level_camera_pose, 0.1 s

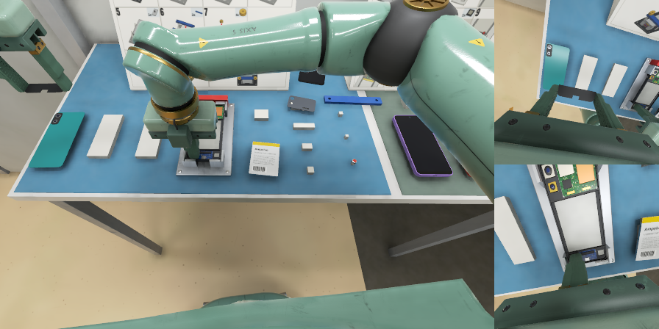R -109 397 265, 0 100 0, 100 0 0, 0. L -356 274 326, 0 100 0, 100 0 2, 67. Base. Camera 1257, 0 86 51, 100 0 0
R473599316500600500600500500000 L411569332500600500600500502067 B500500500

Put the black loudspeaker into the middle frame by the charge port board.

R472599316500600500600500500000 L411568332500600500600500502063
